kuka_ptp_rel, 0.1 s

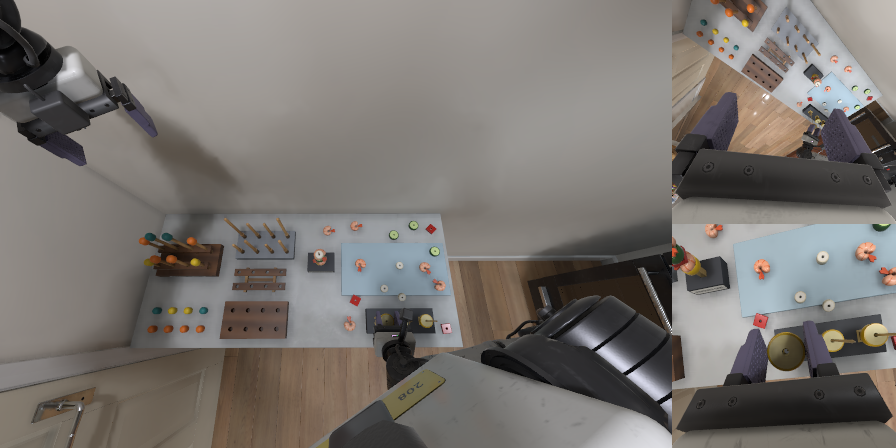R joints -23 31 -66 127 -51 -97 -84, 135 -152 192, 58 -33 -74, -50 -87 0, 41. L joints 107 26 -92 79 -76 98 -127, 593 134 637, 0 0 -100, 0 -100 0, 94. Torso joints 742. Base. Head -30 69. Camera 208 -28 926, 31 -18 -93, -50 -86 0

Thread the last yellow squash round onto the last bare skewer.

R: PTP_REL {A1 0.15, A2 -0.18, A3 0.13, A4 -1.66, A5 0.25, A6 1.03, A7 1.03}
R: GRIP(38.8)
